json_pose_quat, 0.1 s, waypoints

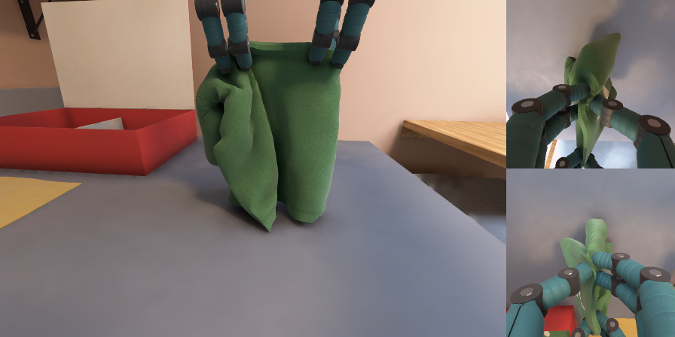R 457 -28 992, 1 11 -99, -100 0 -1, 0, tips 0 -7 142, 12 9 145, -12 9 145. L 459 70 988, 2 -10 -99, 100 0 2, 0, tips 0 6 142, 12 -8 145, -12 -9 145. Base. Head 8 22. Camera 190 13 966, 92 13 -37, 14 -99 0
{"right": {"position": [0.457, -0.028, 0.992], "rotation": [0.041, -0.707, 0.705, 0.035], "gripper": 0.000, "thumb": [0.000, -0.007, 0.142], "index": [0.012, 0.009, 0.145], "middle": [-0.012, 0.009, 0.145]}, "left": {"position": [0.459, 0.070, 0.988], "rotation": [0.041, 0.705, 0.707, -0.030], "gripper": 0.000, "thumb": [0.000, 0.006, 0.142], "index": [0.012, -0.008, 0.145], "middle": [-0.012, -0.009, 0.145]}, "base": [0.000, 0.000, 0.000], "head": [0.138, 0.384]}

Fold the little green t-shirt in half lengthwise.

{"right": {"position": [0.473, -0.029, 0.980], "rotation": [0.051, -0.704, 0.708, 0.021], "thumb": [0.000, 0.008, 0.135], "index": [0.012, -0.004, 0.139], "middle": [-0.012, -0.004, 0.139]}, "left": {"position": [0.475, 0.070, 0.975], "rotation": [0.053, 0.704, 0.708, -0.019], "thumb": [0.000, -0.009, 0.134], "index": [0.012, 0.004, 0.139], "middle": [-0.012, 0.005, 0.139]}, "head": [0.144, 0.381]}
